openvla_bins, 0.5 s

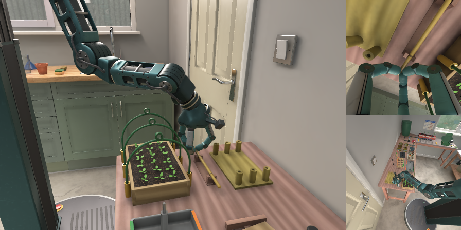R 63 113 708, 0 94 35, -98 7 -21, 3, tips 0 -15 136, 7 4 137, -6 4 137. Camera 374, 0 -94 -35

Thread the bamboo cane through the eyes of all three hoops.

128 100 117 128 128 128 0 128 131 126 125 126 125 130 126 126
